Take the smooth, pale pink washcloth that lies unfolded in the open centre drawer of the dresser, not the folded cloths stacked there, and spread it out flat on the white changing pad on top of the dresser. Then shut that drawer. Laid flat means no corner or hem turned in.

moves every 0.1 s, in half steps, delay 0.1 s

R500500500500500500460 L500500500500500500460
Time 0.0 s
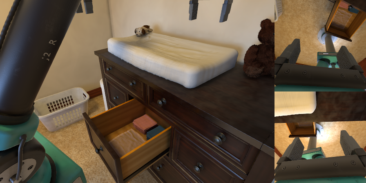C531 R558524398501600500571499430094 L429520482499600500571501430094

R493508501500500500460 L503510498500502500460
R486520501499498498460 L507524492500504500460
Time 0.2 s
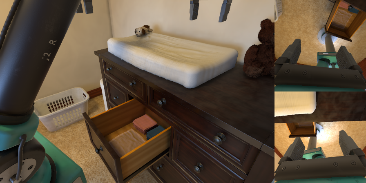C531 R558525398501600500571500430080 L430521482499600500571501430082

R473536501495496496468 L515544486501506502466
R460552501494494495500 L521564478502508503500
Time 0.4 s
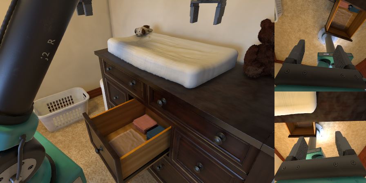C531 R555529398502600498572497431062 L431526481499600500569501428064

R448568502494494495500 L528582474502512503500
R442576500492492493500 L529592469502514503500
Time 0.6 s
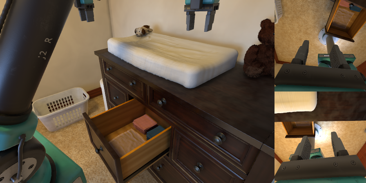C531 R551534398503600496573495432049 L433532479498600501567502426050

R437582501492490493500 L530598467501514502500
R436584499494490492500 L531598465503514500500
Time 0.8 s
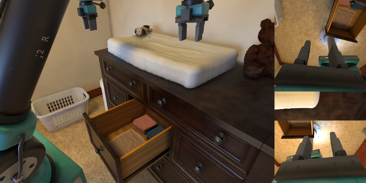C531 R543545398507600493576490436048 L437545474497600502562504422048

R436586499495490494500 L531600465503516500500
R436588499495490494500 L530600464503516500500
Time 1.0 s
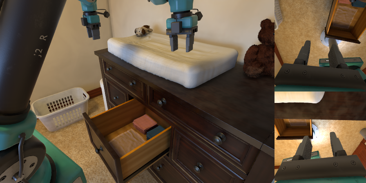C531 R536554398510599491578487439048 L441556470497600504557505418048

R440588498495490494500 L529596465501514502500
R440588498495488496500 L527594466500514500500
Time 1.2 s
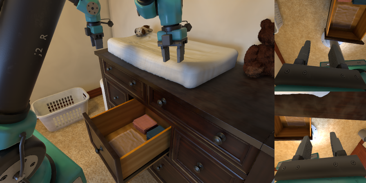C531 R531561398512599490579484441048 L443564468496600504554506416048

R439594499496488498500 L529598465502516499500
R442592500498488497500 L526596465502516499500
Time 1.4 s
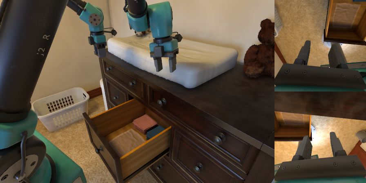C531 R524571398514598489582482446048 L446574464496600504549506413048

R444592500497488500500 L527596464499516498500
R446594502497488500500 L526596465499516498500
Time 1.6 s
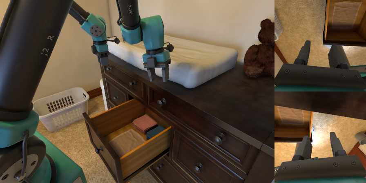C531 R518582398515598488584481450048 L449585460497600505543506410048

R448596502498488501500 L526594465499516498500
R450598504498486504500 L526596462498516497500
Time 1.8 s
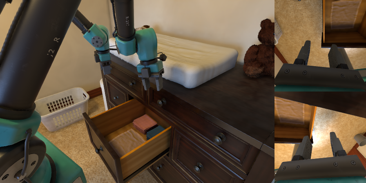C531 R510595398516598488587480455048 L453598455498600505536505407048

R455600507498486504500 L526596462498516497500
R457602510499488506500 L526598465495516496500
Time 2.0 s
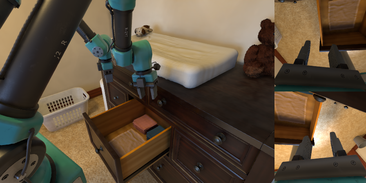C531 R507602398515598488589481458048 L455606452499600504532504405048

R461604512499488506500 L526598465495516496500
R467604513501488507500 L527598466495516496500
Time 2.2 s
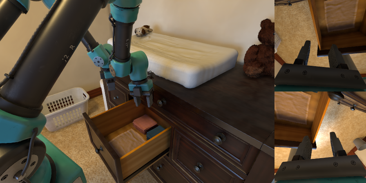C531 R501616400513598488592483464048 L458619447500600501525501403048

R472606516501488507500 L527600469495516496500
R478606520502488509500 L526598472493516498500
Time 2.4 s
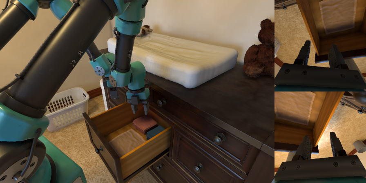C531 R498628402511599488594486468048 L461630444501600499519499402048

R483602521502490509500 L526594475494516499500
R491594517501492507500 L524588479496514498500
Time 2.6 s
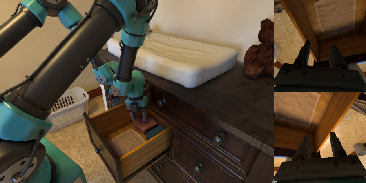C531 R496639404508599489595489471048 L464640441501600497513497401048

R495578516502494506500 L520574487496510498500
R497556512502496503500 L514554492499506498500
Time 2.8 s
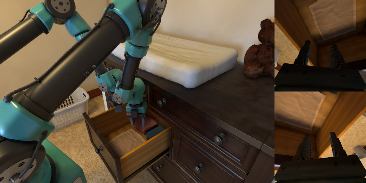C531 R495648406506599489596491474048 L466649439501600495509495401048

R499532506501498502500 L509530495
hold
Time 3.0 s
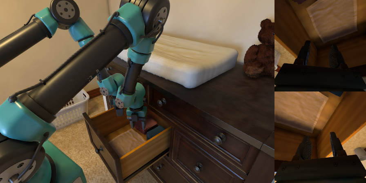C531 R495652406505599490596492475048 L468653438502600495508495400048

hold
R500500500
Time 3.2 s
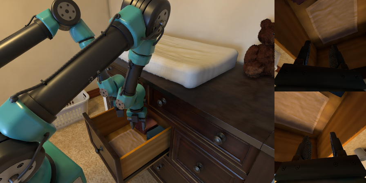C531 R495652406505599490596492475048 L468653438502600495508495400048

L500500500
R500504500 L500504500498502501500
R500516503501498502500 L502516496
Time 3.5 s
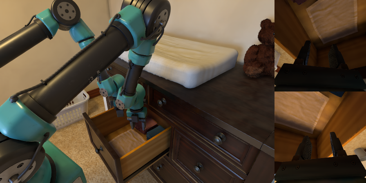C531 R495653406505599490596492475048 L468653438502600495508495400048

R500532503500498503500 L505530494500504500500
R500554503499496506500 L509552493499506498500
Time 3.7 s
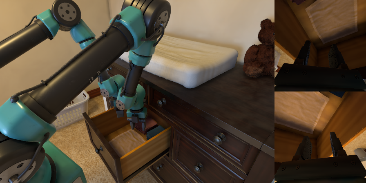C531 R495654407505599490597493475048 L468654438501600495507495400048

R499572506499496506500 L514570492497508500500
R503584510501496504500 L518584494498510501500
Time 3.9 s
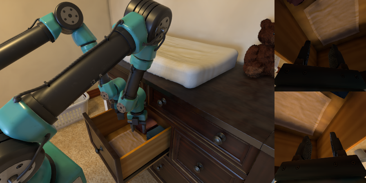C531 R495662407503599490597495477048 L469661437502600494504494400048

R505584514501494504500 L521586501501510502500
R511588514501494504500 L524590512503508500500
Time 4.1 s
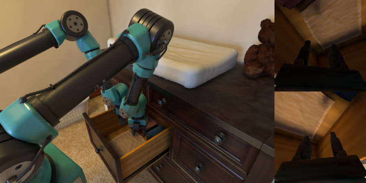C531 R495671408501599490598497478048 L471671437501600494500494400048

R517584515502496503500 L527586522504508499500
R525578513504496502500 L526580530507508499500
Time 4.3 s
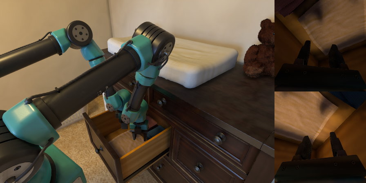C531 R496678409500599490598498480048 L473678438500600494498494400048

R531574511504496502500 L524574537507506499500
R531558507503496500500 L516558533507504499500
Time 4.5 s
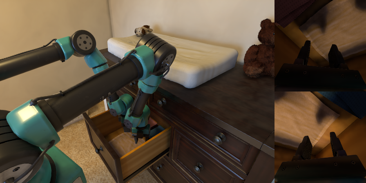C531 R500689411499600491598499482048 L477689442500600497494497400048

R525546503503498500500 L508546527504504499500
R514536502 L504534515
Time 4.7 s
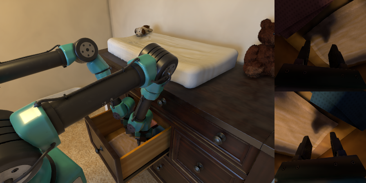C531 R503695412499600492599500483048 L478695445500600499492499400048

R504528502 L502528506
R500522500 L501522502
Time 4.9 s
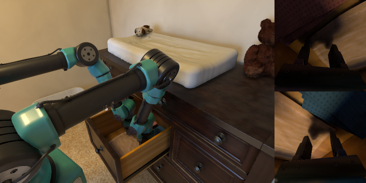C531 R504699412498600493599500483048 L478699446500600499492499400048

R500516500 L499518498
R497510500
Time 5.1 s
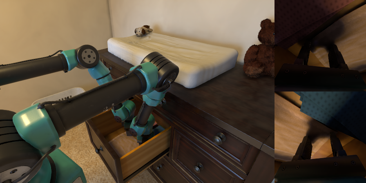C531 R504700412499600493599500483048 L478701447500600499492499400048

L500502500
hold
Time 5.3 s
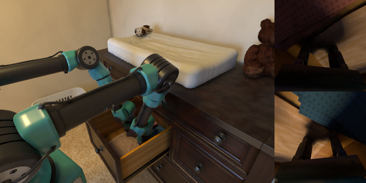C531 R504701412499600493599500483048 L478701446500600500492500400048

hold
R500504500 L500506500
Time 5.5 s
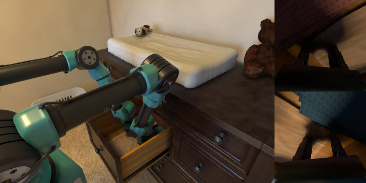C531 R504701412499600493599500483048 L478701446501600500492500400048

R500506500 L500508500
R500506500 L500508500
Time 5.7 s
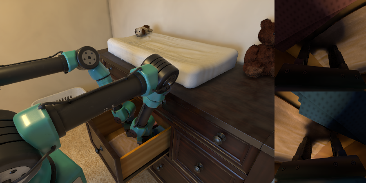C531 R504702412499600493599500483048 L478701446501600500492500400048

hold
hold
R493504501500500500490 L499506493501500502490
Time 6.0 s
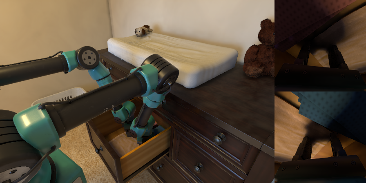C531 R504702412499600493599500483048 L478702446500600499492500400048

R486504501500500500490 L499504483501500502490
R480504503500500500490 L498506478500500500490
